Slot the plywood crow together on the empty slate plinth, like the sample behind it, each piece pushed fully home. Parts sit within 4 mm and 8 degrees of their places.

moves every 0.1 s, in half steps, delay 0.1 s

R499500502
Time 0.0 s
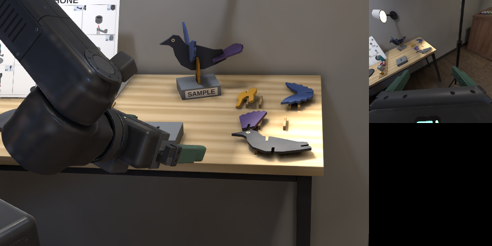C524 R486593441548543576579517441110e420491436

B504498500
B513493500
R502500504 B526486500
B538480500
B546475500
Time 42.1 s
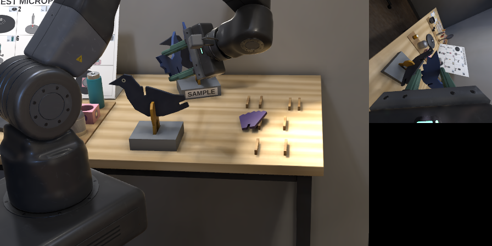C524 R476611570420536548486411543047e485505522

R425488466508500532500
R452504477506500522500
R474518487503500512500
R488518493
R495512496
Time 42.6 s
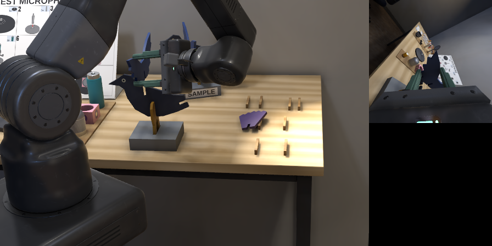C524 R464612565415519550502408539047e489510525

hold
R498502499
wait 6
R497500500
hold
hold
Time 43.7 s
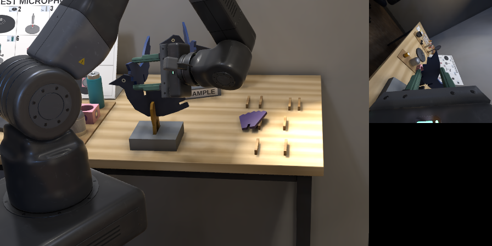C524 R464613565416519550502408539047e490511525

hold
R498500499
R501504498500498503500
R501508498
R500510497
R497508498498500499500
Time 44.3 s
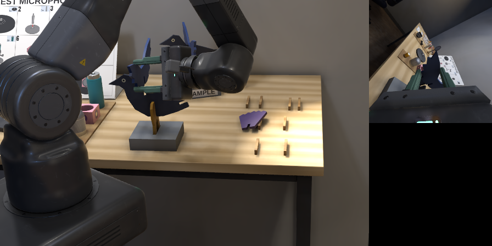C524 R465615564415518549503408539047e492513526

R496508499494500498500
R494510501494500498500
R494512501494500498500
R497514500
R498516499494500498500
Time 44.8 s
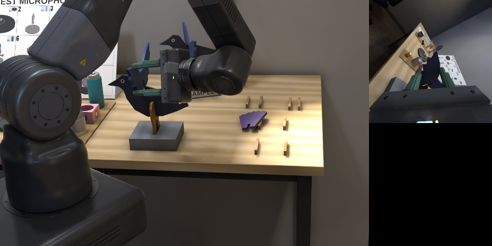C524 R464617565415520549502409541047e492514528

R498514499
R500514500
R501516498
R501516498
R500516500
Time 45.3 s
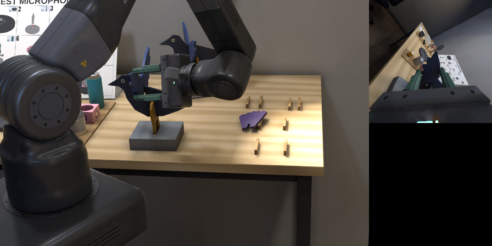C524 R464620565415520548502409541047e494516529

R500516500
R500514500
R500514500
R498516499
R500520500
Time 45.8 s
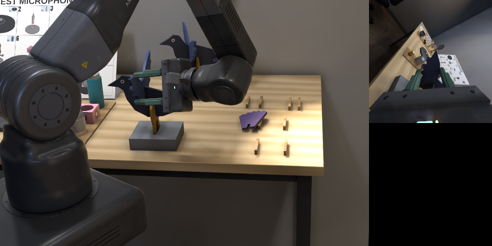C524 R464622565415520548502409541047e495518530

R500516500
R500514500494500498500
R500514500
R500514500
R500514500
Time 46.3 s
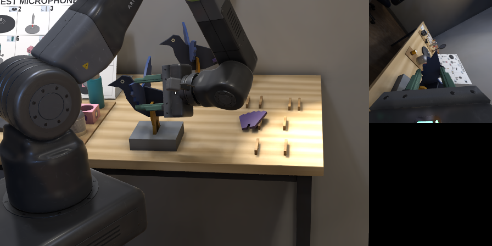C524 R464625565415521548502409542047e497521531

R500512500
hold
hold
R500508500496502499500
R500508500498502499500
R501508498500502500500
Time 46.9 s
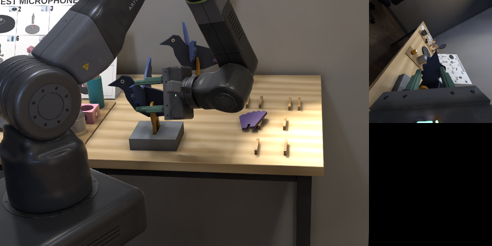C524 R465626565415520549502408540047e498522532

R501508498500502500500
R500508500498502499500
hold
hold
R500500500500500500500
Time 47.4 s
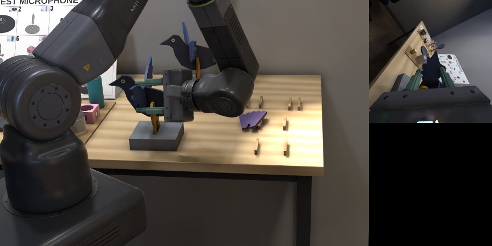C524 R465626564415518550503407538047e499523532

hold
hold
R497500500
R498498499500500500500
hold
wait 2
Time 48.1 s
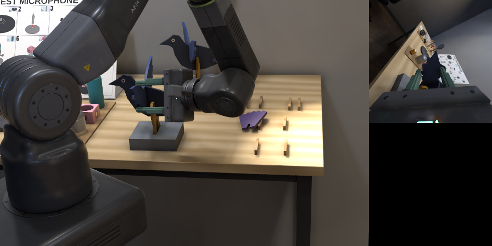C524 R465626564415517550503407538047e499523532

R498500499500500500514
hold
hold
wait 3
R508502493497500498500
R521502486
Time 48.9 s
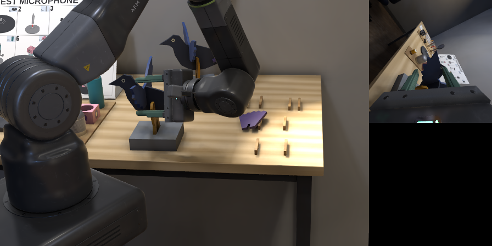C524 R465626564415517549503408538061e499523531

R536496480498502499500
R548492477496502499500
R566500493484506495500
R583512517471512492500
R597522535457518490500
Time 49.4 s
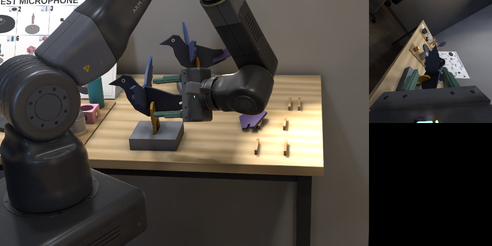C524 R480627561417525551502412547061e502521524

R604528546449520488540
R601530549445522485540
R597532551445522485540
R596530550444522487540
R597530548444522487532
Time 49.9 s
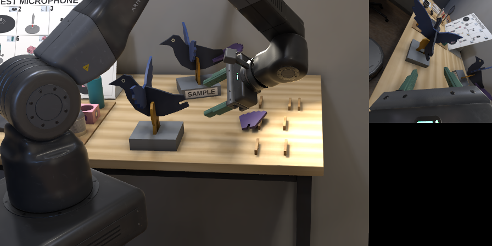C524 R508635574432558544506445583089e501522529

R597530548445522485500
R594530546447522484500
R582524538454520487500
R565518531465516490500
R547514521473510492500
